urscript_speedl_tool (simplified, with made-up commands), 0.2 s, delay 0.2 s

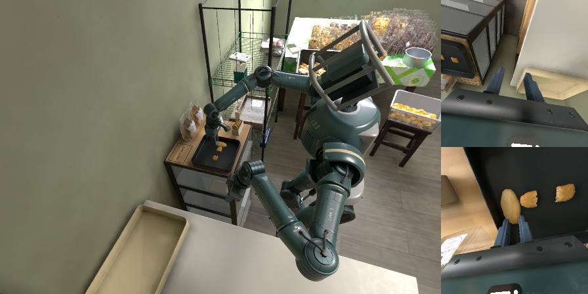R -105 964 910, 0 100 -1, -33 -1 -95, 19. L -28 826 499, -39 91 14, -34 0 -94, 42. Base. Camera 1874, -6 74 67, 100 8 0

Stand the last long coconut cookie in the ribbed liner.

right: speedl(in_tool([0.050, 0.019, -0.070, 0.00, 0.00, 0.47]), a=5)
right: rq_move(246)
left: speedl(in_tool([0.000, 0.000, 0.000, 0.00, 0.00, 0.00]), a=5)
left: rq_move(158)
set_base([0.000, 0.000, 0.00])
